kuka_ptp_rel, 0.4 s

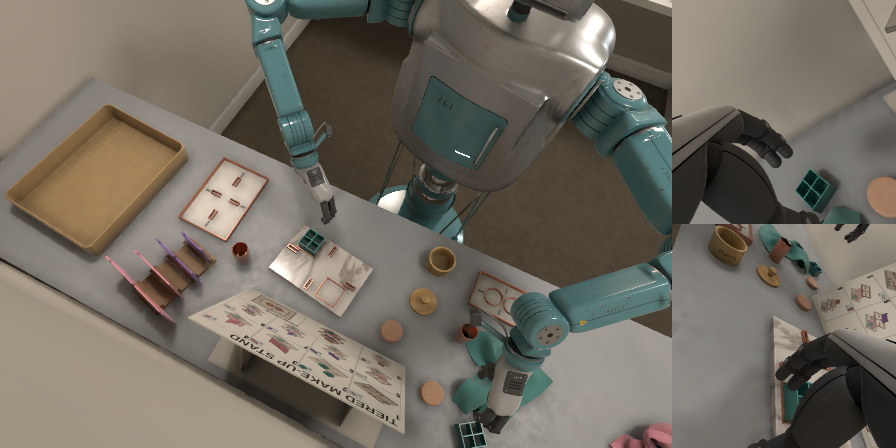R joints 98 52 -123 111 84 -23 -8, 430 -164 79, 0 0 -100, 40 91 0, 66, tips 15 6 124, 24 87 125, 6 87 125. L joints 104 54 -112 92 57 -63 80, 587 371 177, -1 -1 -100, -87 -50 1, 59, tips 15 -11 124, 24 -85 126, 7 -85 125. Torso joints 329. Base. Camera 835 148 1009, -37 -24 -90, -63 78 6

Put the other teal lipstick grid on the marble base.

R: PTP_REL {A1 -5.73, A2 6.99, A3 4.40, A4 8.00, A5 -21.52, A6 -4.17, A7 21.55}
R: GRIP(66.4)
L: PTP_REL {A1 -10.19, A2 -7.65, A3 0.20, A4 -20.66, A5 -0.12, A6 5.59, A7 4.57}
L: GRIP(59.7)
